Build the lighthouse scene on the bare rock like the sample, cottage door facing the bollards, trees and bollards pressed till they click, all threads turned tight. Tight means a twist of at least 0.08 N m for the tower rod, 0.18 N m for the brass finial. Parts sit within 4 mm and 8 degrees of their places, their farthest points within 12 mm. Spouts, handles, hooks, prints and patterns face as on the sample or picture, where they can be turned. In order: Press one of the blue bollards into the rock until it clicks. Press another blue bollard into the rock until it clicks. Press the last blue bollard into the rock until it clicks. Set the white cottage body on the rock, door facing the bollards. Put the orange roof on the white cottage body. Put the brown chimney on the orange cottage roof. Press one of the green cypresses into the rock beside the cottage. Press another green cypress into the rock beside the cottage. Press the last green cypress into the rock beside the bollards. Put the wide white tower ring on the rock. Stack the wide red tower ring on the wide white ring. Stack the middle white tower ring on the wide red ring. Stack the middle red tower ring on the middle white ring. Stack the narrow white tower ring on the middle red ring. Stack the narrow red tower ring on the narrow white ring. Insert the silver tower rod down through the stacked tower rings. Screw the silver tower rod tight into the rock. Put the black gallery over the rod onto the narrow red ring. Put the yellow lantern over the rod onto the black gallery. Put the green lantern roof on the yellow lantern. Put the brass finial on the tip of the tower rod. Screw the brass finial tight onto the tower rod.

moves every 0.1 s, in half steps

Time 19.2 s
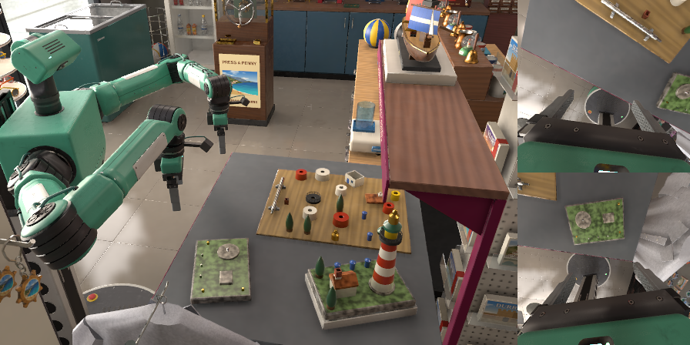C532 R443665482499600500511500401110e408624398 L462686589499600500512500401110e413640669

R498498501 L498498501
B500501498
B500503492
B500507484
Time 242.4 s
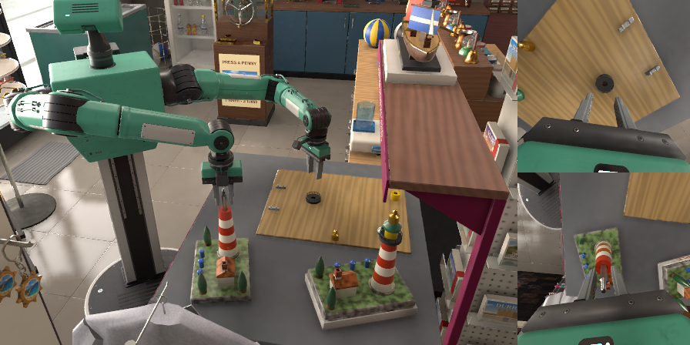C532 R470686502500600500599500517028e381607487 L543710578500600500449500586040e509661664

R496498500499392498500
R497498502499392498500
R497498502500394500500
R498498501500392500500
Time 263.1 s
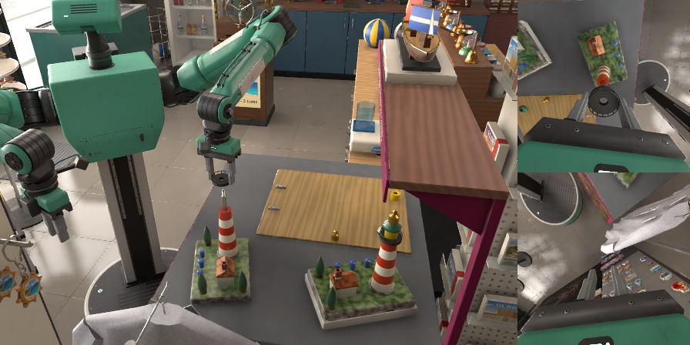C532 R384658434500600500580500440028e298591469 L470667503500600500408500540054e509580583

L494524497
L498514501
hold
hold
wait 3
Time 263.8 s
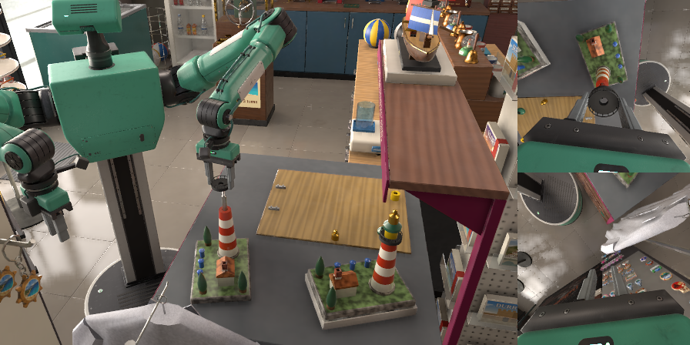C532 R384658435500600500580500440028e298591469 L470670503500600500408500540054e509581581

L502498503
hold
hold
hold
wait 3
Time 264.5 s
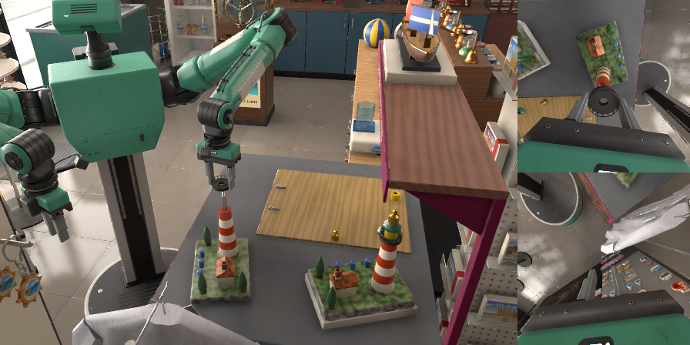C532 R384658435500600500580500440028e298591469 L470670503500600500408500540054e509581581

L501510502
L504522502
L504532502
L501536502
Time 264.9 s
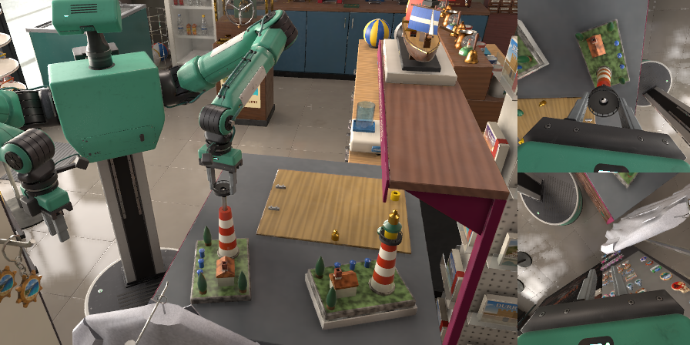C532 R384658435500600500580500440028e298591469 L471676503500600500408500539054e510583580

L498538501
L498538501
L498538504
L498540501
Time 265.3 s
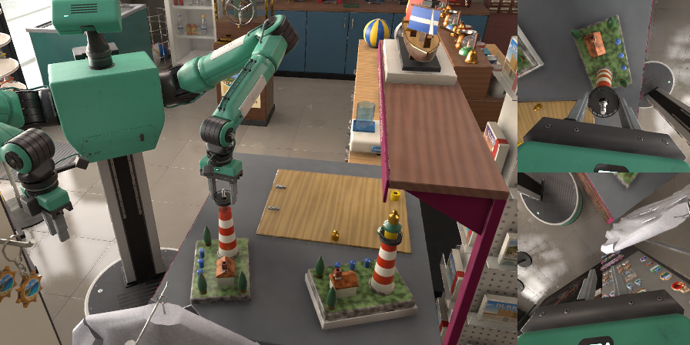C532 R384658435500600500580500440028e298591469 L471684503500600500408500539053e510586576

L498534501
L498526501
L498520501
L498516501
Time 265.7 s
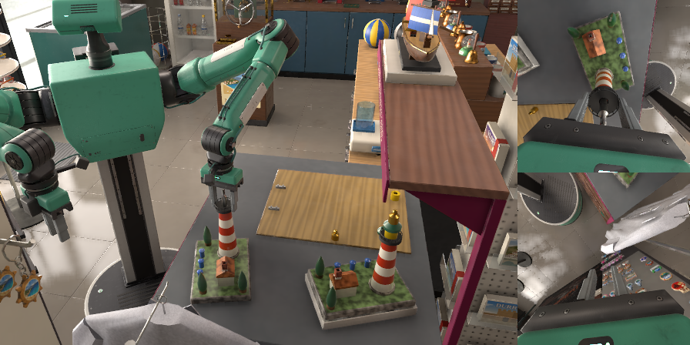C532 R384658435500600500580500440028e298591469 L471690503500600500408500540053e510588574

L498508501
L498502501
hold
hold
L498500501500500500514
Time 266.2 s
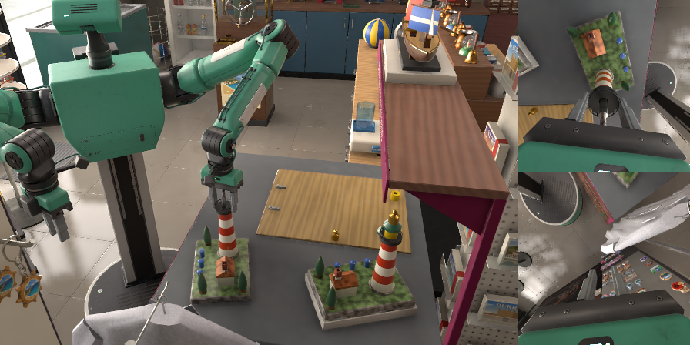C532 R384658435500600500580500440028e298591469 L471691503500600500408500540055e510588573

hold
hold
hold
L499486503
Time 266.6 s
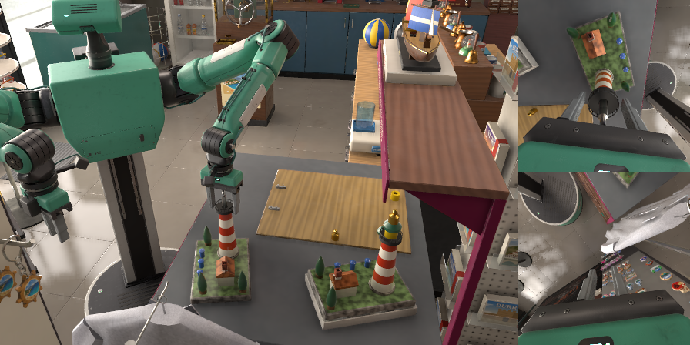C532 R384658434500600500580500440028e298591469 L471691503500600500408500540067e510589573

L499464503
L499440503
L499420503e498480524
L504416507500498500500e500480532
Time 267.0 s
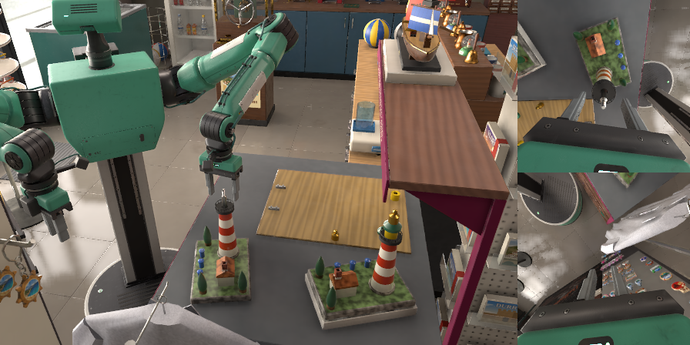C532 R384658435500600500580500440028e298591469 L471677503500600499408500539067e510585578

L513424518500496500500e503482537
L533450537499492498480e512492553
L556488558499484498500e525512571
L571516572499480498500e535530584
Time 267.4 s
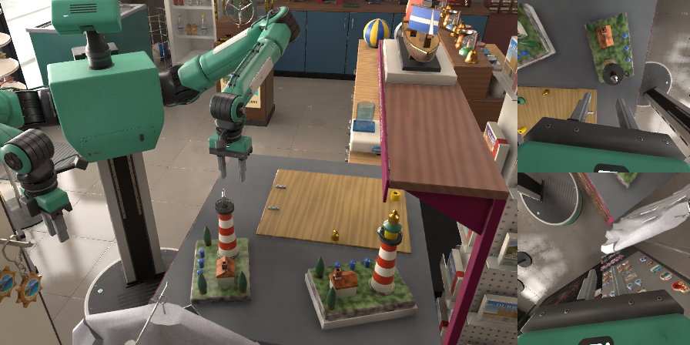C532 R384658434500600500580500440028e298591469 L480670512501600499405501531047e513583591

L577524578499478498500
L578524580498478497500
L575524579498478497500
L574524577498478497500
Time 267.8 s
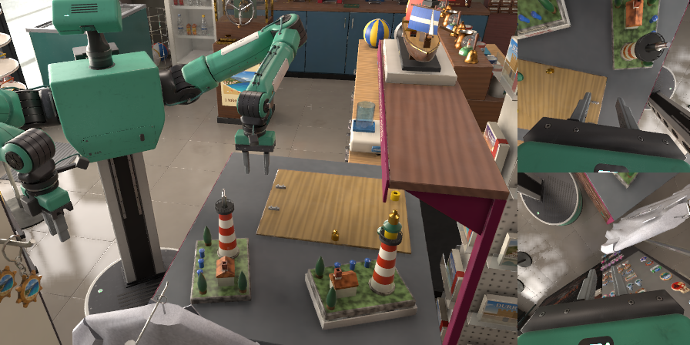C532 R384658435500600500580500440028e298591469 L496676529502600497401503515047e520593613

L577524578498478497500e521578604
L580522579498478497500e516596604
L577522578498478497500e509616603
L577524578496478498500
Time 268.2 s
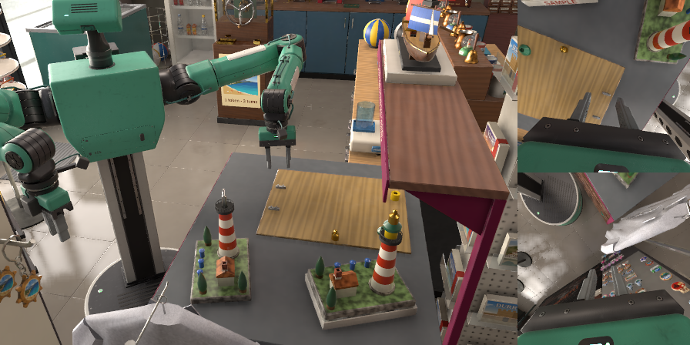C532 R384658435500600500580500440028e298591469 L513681545504600496400504499047e523615637

L578524575496478498500
L580524571498478497500e475676561
L584526569498476497500
L588528565498476497500
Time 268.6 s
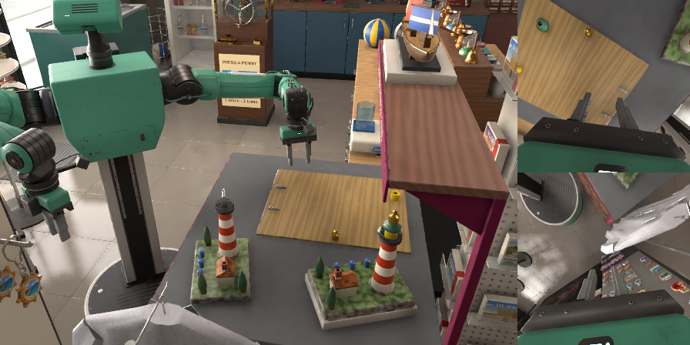C532 R385658435500600500580500440028e298591469 L531688560505600493402504482047e518653652

L592528560498476497500
L595530553498476497500
L599530547498474497500e485522513
L601530539495474496500e493504508
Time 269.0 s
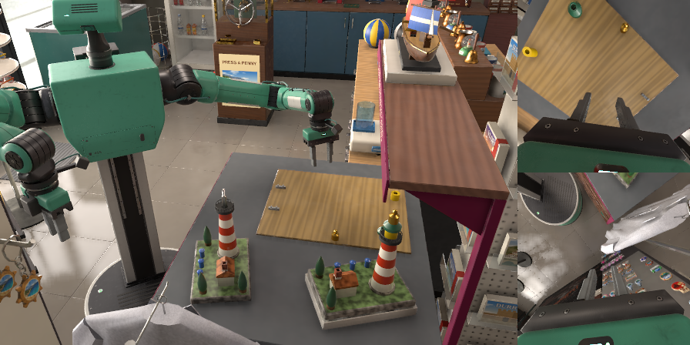C532 R384658435500600500580500440028e298591469 L551695571508599492406505465047e512666656

L604530532495476496500e502496499
L605532525495476496500e510488490
L605532518495474496500
L606532512495474496500
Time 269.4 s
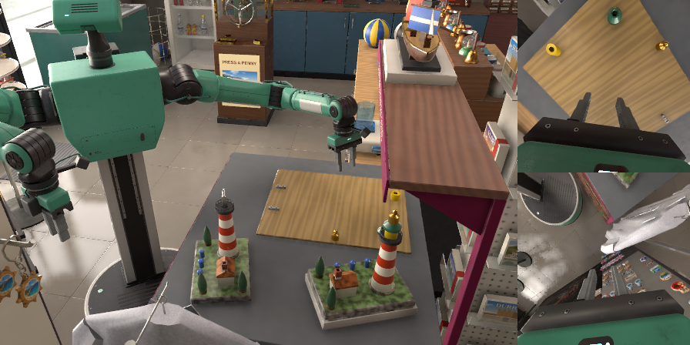C532 R384658435500600500580500440028e298591469 L573703575510599491414504448047e513665655

L609530509494476497500
L601526507495478499500
L586522506496482498500
L576518507495484496500e523470464
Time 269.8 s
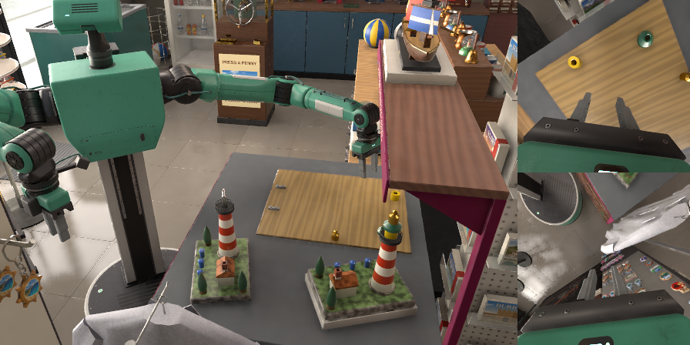C532 R385658435500600500580500440028e298591469 L593711576512599489423502437047e519657648

L573516511495482496500
L576514512495482496500e513534439
L576518507495482496500e510558421
L575524505496482498500e509552407
